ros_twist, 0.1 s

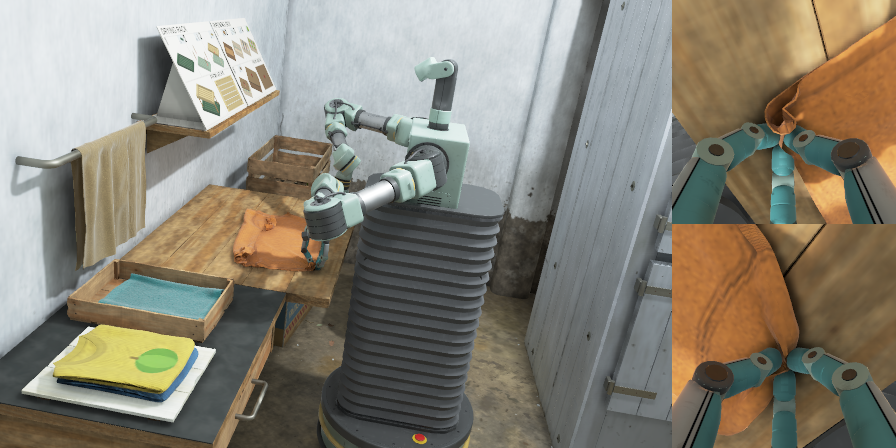R 332 -125 818, 14 0 -99, -98 -16 -14, 6, tips 0 -10 148, 9 6 148, -10 6 148. L 324 207 817, 4 0 -100, 99 16 4, 4, tips 0 8 148, 10 -6 148, -9 -6 148. Base. Camera 106 1920 1593, 9 -93 -35, -98 -14 11

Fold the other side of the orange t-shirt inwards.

right_twist: {linear: {x: 0.014, y: -0.005, z: -0.005}, angular: {x: 0.00, y: 0.00, z: 0.00}}
right_gripper: {position: 0.000}
right_thumb: {thumb_x: 0.000, thumb_y: -0.043, thumb_z: -0.005}
right_index: {index_x: -0.006, index_y: -0.010, index_z: -0.006}
right_middle: {middle_x: 0.017, middle_y: -0.014, middle_z: -0.006}
left_twist: {linear: {x: 0.018, y: 0.001, z: -0.005}, angular: {x: 0.00, y: 0.00, z: 0.00}}
left_gripper: {position: 0.000}
left_thumb: {thumb_x: 0.000, thumb_y: 0.000, thumb_z: 0.000}
left_index: {index_x: -0.013, index_y: 0.010, index_z: 0.006}
left_middle: {middle_x: -0.036, middle_y: -0.013, middle_z: -0.004}
cmd_vel: {linear: {x: 0.000, y: 0.000}, angular: {z: 0.00}}
